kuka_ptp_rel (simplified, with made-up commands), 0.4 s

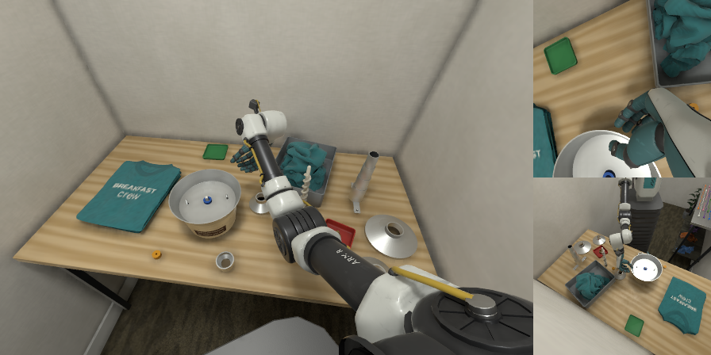R joints 46 2 66 16 -88 87, 661 -173 212, 24 78 -58, 32 -63 -71, 20, tips 15 29 125, 21 64 126, 4 64 125, -13 65 122, -28 66 109. Torso joints 447. Base. Head -23 46. Camera 68 -35 751, 64 -27 -72, -39 -92 0

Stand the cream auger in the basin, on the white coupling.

PTP_REL {A1 0.81, A2 0.17, A3 0.82, A4 0.14, A5 -1.59, A6 0.36}
GRIP(19.8)
